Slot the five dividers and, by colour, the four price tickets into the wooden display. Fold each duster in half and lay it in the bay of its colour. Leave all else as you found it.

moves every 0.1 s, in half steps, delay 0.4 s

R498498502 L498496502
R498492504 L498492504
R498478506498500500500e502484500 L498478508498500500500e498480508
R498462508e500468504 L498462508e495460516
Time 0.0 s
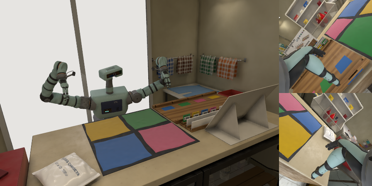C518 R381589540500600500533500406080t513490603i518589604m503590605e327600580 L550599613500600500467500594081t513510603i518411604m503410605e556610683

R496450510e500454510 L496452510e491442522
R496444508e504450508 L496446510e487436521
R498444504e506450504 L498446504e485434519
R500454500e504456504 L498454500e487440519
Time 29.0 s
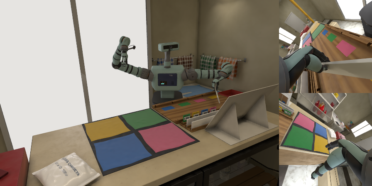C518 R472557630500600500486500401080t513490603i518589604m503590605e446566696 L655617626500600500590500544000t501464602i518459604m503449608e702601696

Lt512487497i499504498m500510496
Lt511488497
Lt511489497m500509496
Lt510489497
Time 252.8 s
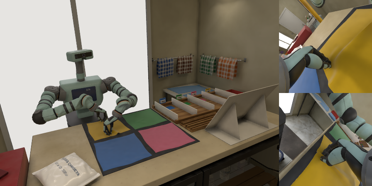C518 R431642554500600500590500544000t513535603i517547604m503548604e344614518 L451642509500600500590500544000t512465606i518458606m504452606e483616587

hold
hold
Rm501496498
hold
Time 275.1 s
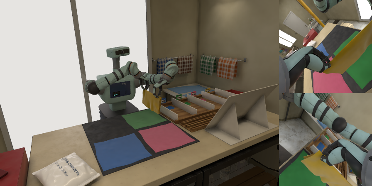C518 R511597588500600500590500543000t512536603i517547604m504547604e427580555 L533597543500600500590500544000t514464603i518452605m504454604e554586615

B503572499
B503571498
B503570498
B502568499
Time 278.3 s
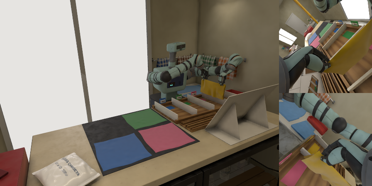C518 R635597639500600500591500542000t512536603i517547604m504547604e550580608 L656597595500600500591500542000t514464603i518452605m504454604e678586666

hold
hold
hold
hold
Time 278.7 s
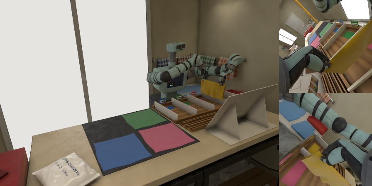C518 R635597639500600500591500542000t512536603i517547604m504547604e550580608 L656597595500600500591500542000t514464603i518452605m504454604e678586666

hold
hold
hold
hold
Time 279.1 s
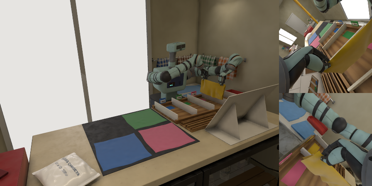C518 R635597639500600500591500542000t512536603i517547604m504547604e550580608 L655597595500600500591500542000t514464603i518452605m504454604e678586666

hold
hold
hold
hold
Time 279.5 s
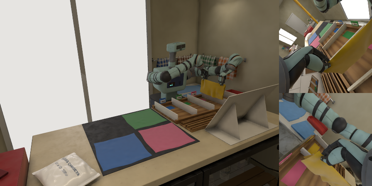C518 R635597639500600500591500542000t512536603i517547604m504547604e550580608 L655597595500600500591500542000t514464603i518452605m504454604e678586666

hold
hold
R504498506 L504496508
R509498512 L509496514
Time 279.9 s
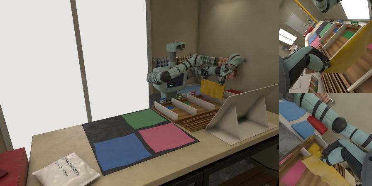C518 R635597639500600500591500542000t512536603i517547604m504547604e550580608 L655597595500600500591500542000t514464603i518452605m504454604e678586666

R511496515500498500500 L513498517
R513496517 L513498517500498500500
R515498517 L513496515
R515498515 L515498517
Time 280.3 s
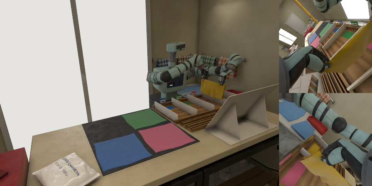C518 R636597640500600500591500542000t512536603i517547604m504547604e551580608 L656597596500600500591500542000t514464603i518452605m504454604e679586667

R515498517500498500500 L517498519500498500500
R515498517 L517498519
R519498517 L519496519
R521496519 L521496517
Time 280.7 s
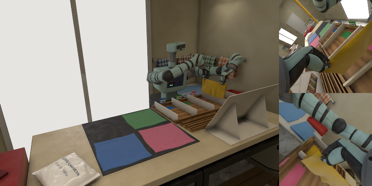C518 R639597643500600500591500542000t512536603i517547604m504547604e554579610 L660597599500600500591500542000t514464603i518452605m504454604e682587669

R521496517 L523498517
R519500515 L523500517500498500500
R521510515 L523506517
R521518515 L521514515
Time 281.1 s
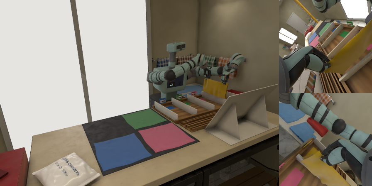C518 R644597647499600500590501543000t512536603i517547604m504547604e559579612 L664597602500600500590500543000t514464603i518452605m504454604e686589673

R514526511 L516522511
R502528504 L506528504
R492530500 L494530500
R488530497 L488532497
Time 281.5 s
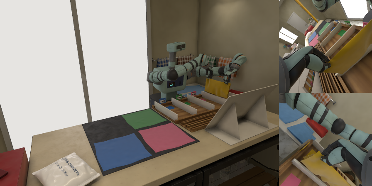C518 R649599650499600500590501543000t512536603i517547604m504547604e564579614 L670599606500600500590501544000t514464603i518452605m504454604e690590676

R486530497500498500500 L486530497
R490528498 L490528500
R496526500 L494524502
R500522504 L500524502
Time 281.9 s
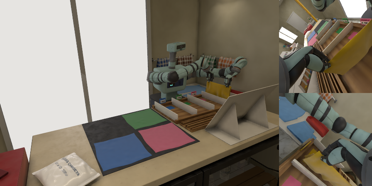C518 R650606650500600500590500543000t512536603i517547604m504547604e565583614 L672606606500600500590500544000t514464603i518452605m504454604e692594678

R504514506 L504516504
R506508506 L506508506
R508504506 L508504508
R510502508 L512502509
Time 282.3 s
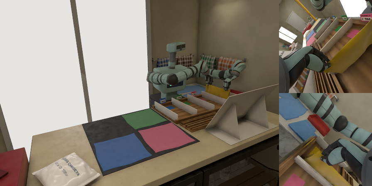C518 R649613650500600500590500544000t512536603i517547604m504547604e564587612 L670612606500600500590500544000t514464603i518452605m504454604e693599679

R514500509 L514500509
R514498509 L514498509
R506498506 L508498506
hold
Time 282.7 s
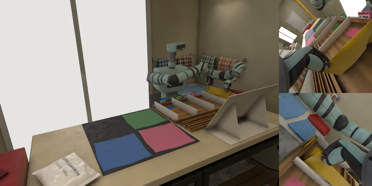C518 R651615651500600500590501544000t512536602i517547604m504547604e565589613 L673615607500600500590500544000t514464603i518452605m504454604e694602680

hold
hold
hold
hold
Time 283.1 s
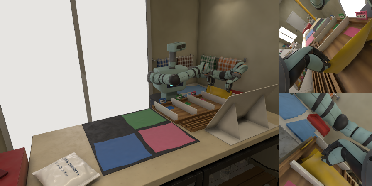C518 R654615652499600500590501544000t512536602i517547604m504547604e568589615 L676616608500600500590501544000t514464603i518452605m504454604e695602682

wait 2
R502500504 L502498504
R508502506 L506502506
R510504508 L510504508
R512506509 L514506509
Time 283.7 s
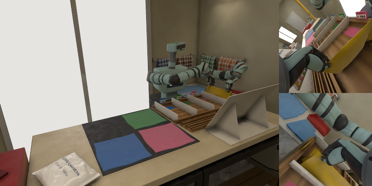C518 R654615652500600500590501544000t512536602i517547604m504547604e568589615 L675616608500600500590500544000t514464603i518452605m504454604e695602682

R514508509 L516508509
R516510511 L516510511
R518512511 L516512511
R517516513 L518516511
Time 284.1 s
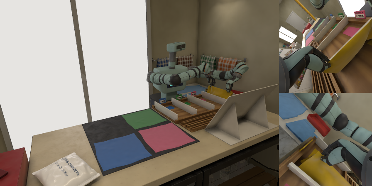C518 R656617653499600500590501544000t512536602i517547604m504547604e570590616 L678617609500600500590500544000t514464603i518452605m504454604e696602683

R517520513 L519520513
R519522513 L519520513
R520522511 L520522511
R518522511 L518522511
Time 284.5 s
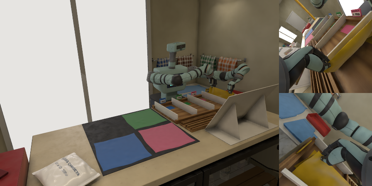C518 R661620655499600500590501544000t512536602i517547604m504547604e574591618 L682620611500600500590501544000t514464603i518452605m504454604e697604685

R514524511 L516524511
R512524509 L512524509
R510522508 L510522508
R508518506 L508518506
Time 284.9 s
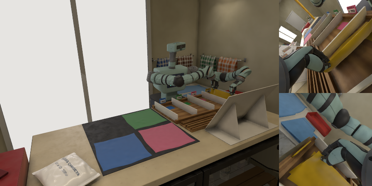C518 R666626658499600500590501544000t512537602i517547604m504547604e578594621 L687626614500600500590501544000t514464603i518452605m504454604e699607688

R506516506 L506516504
R504514504 L504514504
R502512504 L502512504
R500510504 L500510504
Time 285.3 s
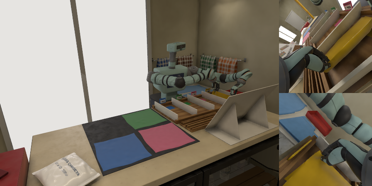C518 R669631659499600500590501544000t512537602i517547604m504547604e580598624 L690631616500600500590500544000t514464603i518452605m504454604e700610690

hold
R498500502 L498498502
hold
hold
